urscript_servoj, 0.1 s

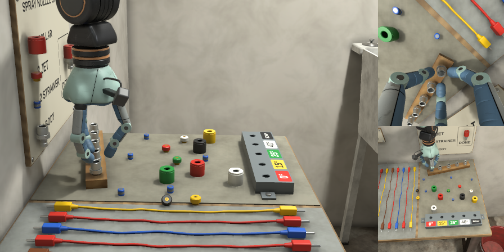R joints 14 42 84 3 46 -38, 542 -140 60, 0 0 -100, 93 37 0, 26, tips 0 -21 146, 18 11 146, -18 11 146. Torso joints 272. Camera 229 575 373, 19 -92 -33, -98 -21 2
servoj([0.2449, 0.7415, 1.4624, 0.0528, 0.8047, -0.6583])
rq_move(208)
set_thumb([0.000, -0.021, 0.146])
set_index([0.018, 0.011, 0.146])
set_middle([-0.018, 0.011, 0.146])
set_torso([0.272])

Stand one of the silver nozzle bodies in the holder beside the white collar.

servoj([0.2426, 0.7700, 1.4586, 0.0539, 0.7790, -0.6581])
rq_move(207)
set_thumb([0.000, -0.022, 0.146])
set_index([0.019, 0.011, 0.147])
set_middle([-0.018, 0.011, 0.147])
